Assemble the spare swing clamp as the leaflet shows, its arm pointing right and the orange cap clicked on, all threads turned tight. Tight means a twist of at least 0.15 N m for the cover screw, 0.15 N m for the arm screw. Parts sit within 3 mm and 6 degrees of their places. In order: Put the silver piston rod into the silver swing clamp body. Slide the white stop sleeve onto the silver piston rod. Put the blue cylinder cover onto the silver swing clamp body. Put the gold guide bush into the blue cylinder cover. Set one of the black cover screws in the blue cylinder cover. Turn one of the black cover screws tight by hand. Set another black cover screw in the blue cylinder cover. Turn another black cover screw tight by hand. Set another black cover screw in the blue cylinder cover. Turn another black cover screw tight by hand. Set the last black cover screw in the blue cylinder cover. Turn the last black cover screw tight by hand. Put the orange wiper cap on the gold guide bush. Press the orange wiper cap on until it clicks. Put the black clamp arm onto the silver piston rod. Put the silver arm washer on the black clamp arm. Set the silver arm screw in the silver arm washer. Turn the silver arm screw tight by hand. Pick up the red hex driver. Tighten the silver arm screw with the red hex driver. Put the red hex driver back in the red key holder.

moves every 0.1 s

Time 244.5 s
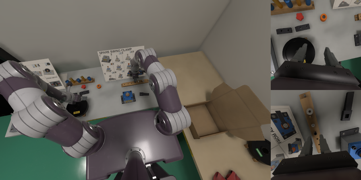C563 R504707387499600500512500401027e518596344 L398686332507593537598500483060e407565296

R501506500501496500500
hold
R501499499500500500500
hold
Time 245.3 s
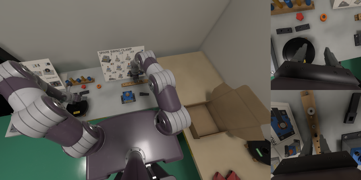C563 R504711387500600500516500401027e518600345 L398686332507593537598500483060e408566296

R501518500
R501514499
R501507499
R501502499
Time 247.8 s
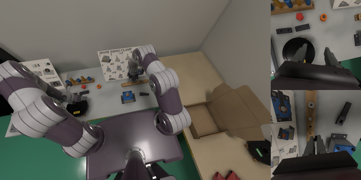C563 R499699377499600501548501412012e516587340 L398686332507593537598500483060e407566296

R483469457499461500500
R483471456499459500500
R482471456499458500500
R482472456499458500500
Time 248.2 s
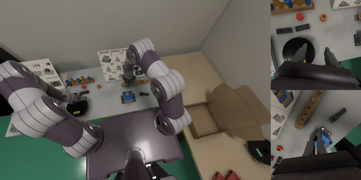C563 R491687360499600501588501453012e510571329 L398686332507593537598500483060e408566297

R482476456499457500500
R482482455499456500500
R482495455499457500500
R484509458499460500500
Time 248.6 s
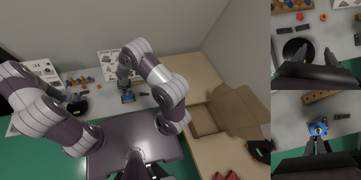C563 R483682342500600501599500513012e505563318 L398686332507593537598500483060e408566297

R489525470499472500500
R494535482499483501500
R498531492
R500521497
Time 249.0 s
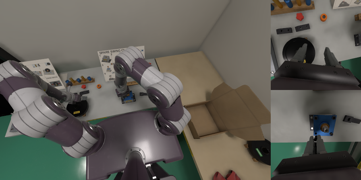C563 R480694336499600500594501534012e499571317 L398686332507593537598500483060e408566297

R501510499
hold
hold
hold
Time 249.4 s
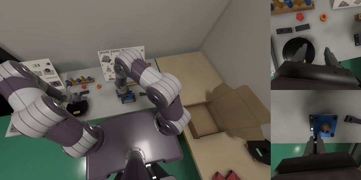C563 R480696336499600500594501534012e498573318 L398686332507593537598500483060e408565297

hold
R501501500500499500500
R501503500
R501505499
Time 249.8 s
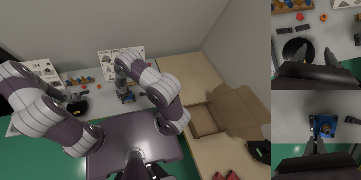C563 R480697336499600500594501535012e497574318 L398686332507593537598500483060e408566297

R501505499
R501504499
R501504499
R501505499
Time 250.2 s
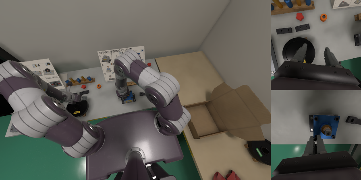C563 R480700336499600500594501535012e497576319 L398686332507593537598500483060e408566297

R501505499
R501504500
R501504500
R501504500
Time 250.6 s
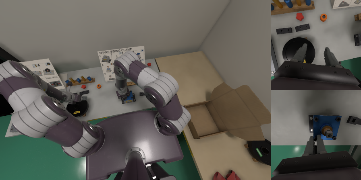C563 R480701336499600500594501535012e496578320 L398686332507593537598500483060e408566297

R501505499
R501505499
R501499499
hold
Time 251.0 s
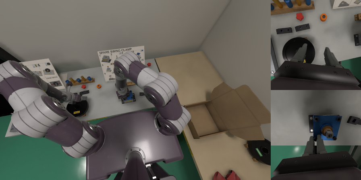C563 R479702336499600500594501535012e496579320 L398686332507593537598500483060e408566297

hold
hold
hold
hold
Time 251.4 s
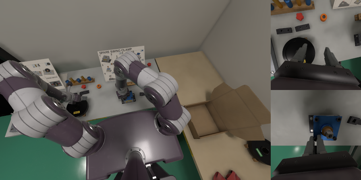C563 R480702336499600500594501535012e496579320 L398686332507593537598500483060e408566297

R501500499
R501501500
hold
R500500500
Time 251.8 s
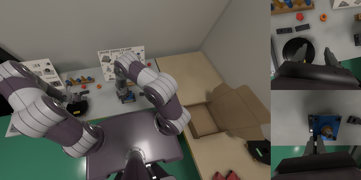C563 R480703336500600499594501535012e496579320 L398686332507593537598500483060e408566297

R499499499
hold
R500499499
hold
R501499499
hold
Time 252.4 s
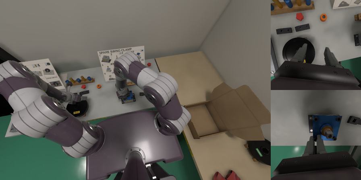C563 R480703336499600500594501535012e496579320 L398686332507593537598500483060e407566297

hold
R501499500
hold
R500500501
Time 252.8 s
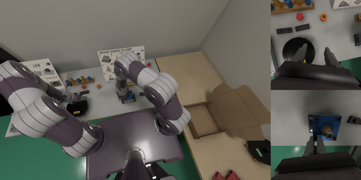C563 R480703336499600500594501535012e496579320 L398686332507593537598500483060e408566297

hold
R499499500
hold
R500499500
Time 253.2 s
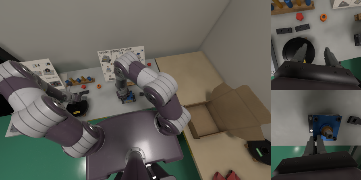C563 R480703336500600500594501535012e496579320 L398686332507593537598500483060e407566297

hold
hold
R500500499
R500501500
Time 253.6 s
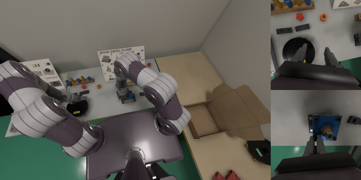C563 R480703336499600500594501535012e496579320 L398686332507593537598500483060e407566297

R501502500
hold
R501499500
R500499499
